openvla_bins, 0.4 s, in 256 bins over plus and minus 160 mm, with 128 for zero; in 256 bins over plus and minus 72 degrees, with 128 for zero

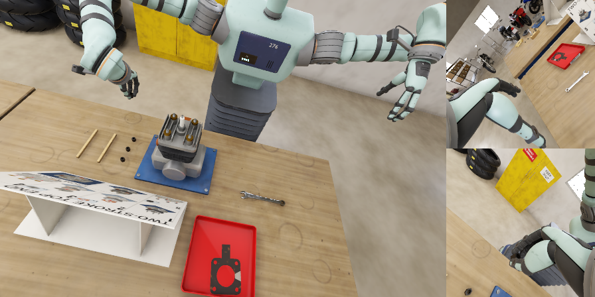R -303 -178 653, -20 58 79, 21 -76 62, 5, tips 13 30 104, 20 48 105, 5 46 105. L 441 -120 538, -20 57 80, 14 -79 60, 81, tips 13 10 103, 18 -89 104, 3 -90 105. Base. Camera 665, 20 -57 -79

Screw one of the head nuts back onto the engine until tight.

142 104 90 146 81 61 0 128 128 128 128 128 128 128 128 128 128 128 128 128 128 128 255 128 128 128 128 128 128 128 128 128 128 128 128
